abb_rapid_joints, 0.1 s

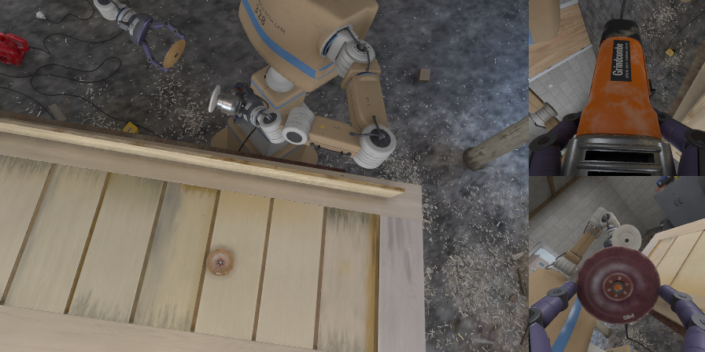R joints 91 36 -92 74 -15 69 -148, 432 -62 1283, -31 94 -12, 68 14 -72, 93, tips 0 -54 146, 0 56 147. L joints 99 61 -92 119 -38 33 43, 339 126 1197, -6 -84 -54, 55 43 -72, 51, tips 0 36 145, 0 -31 147. Torso joints 619. Camera 747 646 2216, -30 -24 -93, -79 60 10
T_ROB_R: MoveAbsJ [91.5,35.7,-92.1,74.4,-15.0,69.1,-148.5], vmax, fine, tool0;
T_ROB_R: g_MoveTo 93.4;
T_ROB_R: Set_thumb [0.0,-53.8,146.0];
T_ROB_R: Set_index [0.0,56.2,146.6];
T_ROB_L: MoveAbsJ [99.0,61.1,-92.3,119.3,-38.2,33.2,42.8], vmax, fine, tool0;
T_ROB_L: g_MoveTo 51.0;
T_ROB_L: Set_thumb [0.0,36.5,144.9];
T_ROB_L: Set_index [0.0,-31.1,146.9];
Set_torso [618.6];

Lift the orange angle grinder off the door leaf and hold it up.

T_ROB_R: MoveAbsJ [90.3,33.9,-91.0,77.7,-14.4,63.8,-147.6], vmax, fine, tool0;
T_ROB_R: g_MoveTo 78.4;
T_ROB_R: Set_thumb [0.0,-43.5,146.0];
T_ROB_R: Set_index [0.0,40.2,147.6];
T_ROB_L: MoveAbsJ [98.6,57.5,-92.6,117.5,-37.2,34.7,34.3], vmax, fine, tool0;
T_ROB_L: g_MoveTo 35.7;
T_ROB_L: Set_thumb [0.0,-0.3,132.0];
T_ROB_L: Set_index [0.0,18.6,120.2];
